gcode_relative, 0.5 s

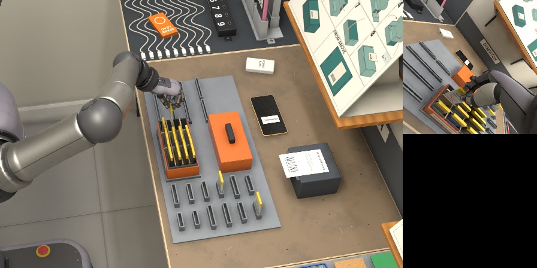R 503 102 142, 6 0 -100, 100 -1 6, 2, tips 13 32 105, 20 47 105, 5 47 105, -9 35 47. Base. Camera 309 -1100 1433, 15 64 -76, 98 -20 3

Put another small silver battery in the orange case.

G91 G1 X-0.1 Y0.1 Z-2.8 A0.0 B0.0 C0.0 S0.0
M100 (ring) 0.0 -2.0 0.9
